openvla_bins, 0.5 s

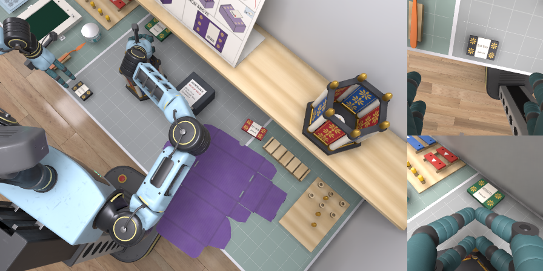R -219 -340 1107, -4 -56 83, 100 -5 1, 0, tips 19 -7 131, 19 7 132, -19 7 131, -19 -6 132. L -522 -222 1068, 0 28 96, 85 51 -15, 112, tips 19 66 131, 19 -66 131, -19 -66 131, -19 66 131. Base. Camera 1154, 0 -28 -96

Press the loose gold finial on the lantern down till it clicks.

128 130 136 128 128 128 0 128 129 127 128 124 126 128 126 127 128 133 126 128 128 128 128 128 128 255 128 128 128 128 128 128 128 128 128 128 128 128 128 128 128
